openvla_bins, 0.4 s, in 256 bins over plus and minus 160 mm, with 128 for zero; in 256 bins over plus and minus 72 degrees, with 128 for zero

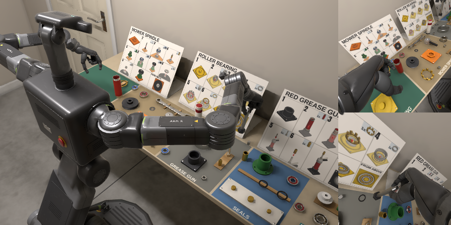R 348 -5 1318, 5 80 60, 86 -34 38, 4, tips 15 33 124, 17 58 125, 6 45 63, -10 43 55, -22 41 50. L -397 -228 1570, 16 91 39, -88 31 -36, 35, tips 15 -12 124, 15 -81 126, 6 -44 75, -10 -40 67, -22 -39 60. Base. Camera 1054, 0 -76 -65

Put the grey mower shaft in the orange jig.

64 116 143 129 116 115 0 129 128 128 128 128 128 128 128 128 128 128 128 128 128 128 128 128 128 128 128 128 92 128 128 128 128 128 128 128 128 128 128 128 128 128 128 128 128 128 128
